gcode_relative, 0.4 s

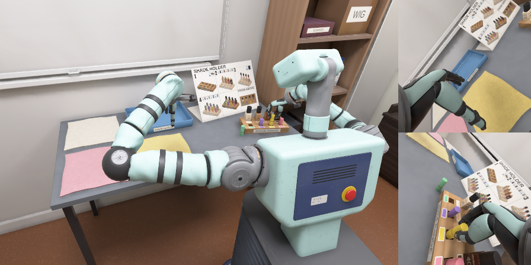R 597 -201 87, 2 4 -100, 65 76 4, 13, tips 12 26 105, 18 51 105, 3 52 105. L 450 364 231, 0 0 -100, -100 0 0, 81, tips 13 10 103, 18 -89 104, 3 -89 105. Base. Camera -341 476 707, 79 -23 -56, -25 -97 4

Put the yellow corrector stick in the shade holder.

T1 G91 G1 X1.1 Y0.2 Z-2.2 A0.0 B0.0 C0.0 S0.1
